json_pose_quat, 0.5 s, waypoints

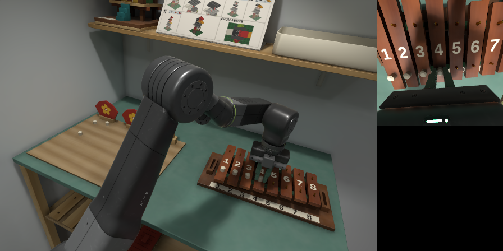R 553 -296 88, 1 0 -100, 5 -100 0, 16. Base. Camera -81 -255 606, 80 30 -51, 40 -91 9
{"arm": {"position": [0.553, -0.296, 0.088], "rotation": [0.002, -1.000, -0.023, -0.003], "gripper": 0.016}, "base": [0.000, 0.000, 0.000]}

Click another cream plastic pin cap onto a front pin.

{"arm": {"position": [0.552, -0.296, 0.070], "gripper": 0.000}}
